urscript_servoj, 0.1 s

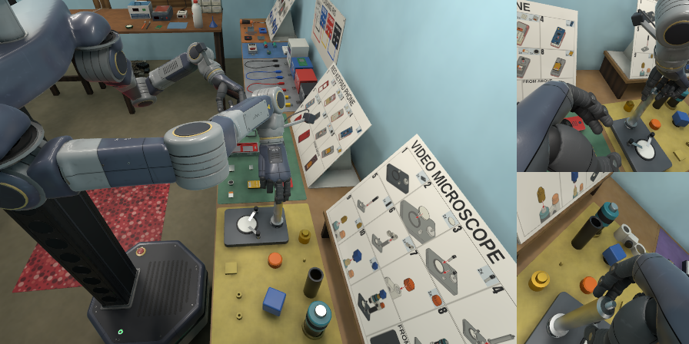R joints -2 95 -107 58 81 -108 142, 551 -73 164, 0 0 -100, 8 -100 0, 32, tips 15 24 125, 24 71 125, 6 71 125, -10 40 62, -21 40 55. L joints -95 -46 110 114 93 -71 27, 425 172 248, -10 -81 -57, -99 12 0, 30, tips 15 -24 124, 24 -69 126, 6 -69 125, -10 -40 66, -22 -39 60. Torso joints 588. Base. Camera 461 -567 739, 5 70 -71, 100 -6 1
servoj([-0.0425, 1.6586, -1.8662, 1.0054, 1.4103, -1.8867, 2.4757]) # right
rq_move(169) # right
set_thumb([0.015, 0.024, 0.125]) # right
set_index([0.024, 0.071, 0.125]) # right
set_middle([0.006, 0.071, 0.125]) # right
set_ring([-0.010, 0.040, 0.062]) # right
set_little([-0.021, 0.040, 0.055]) # right
servoj([-1.6526, -0.8062, 1.9199, 1.9818, 1.6281, -1.2436, 0.4643]) # left
rq_move(176) # left
set_thumb([0.015, -0.024, 0.124]) # left
set_index([0.024, -0.069, 0.126]) # left
set_middle([0.006, -0.069, 0.125]) # left
set_ring([-0.010, -0.040, 0.066]) # left
set_little([-0.022, -0.039, 0.060]) # left
set_torso([0.588])
set_base([0.000, 0.000, 0.0000])

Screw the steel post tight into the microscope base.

servoj([0.0201, 1.6924, -1.8817, 1.1604, 1.3484, -1.7941, 2.3468]) # right
rq_move(171) # right
set_thumb([0.015, 0.023, 0.124]) # right
set_middle([0.006, 0.070, 0.125]) # right
set_ring([-0.010, 0.040, 0.066]) # right
set_little([-0.020, 0.039, 0.058]) # right
servoj([-1.6523, -0.8062, 1.9196, 1.9832, 1.6276, -1.2435, 0.4653]) # left
rq_move(175) # left
set_index([0.024, -0.070, 0.126]) # left
set_ring([-0.010, -0.041, 0.066]) # left
set_little([-0.021, -0.039, 0.060]) # left
set_base([0.000, 0.000, -0.0003])
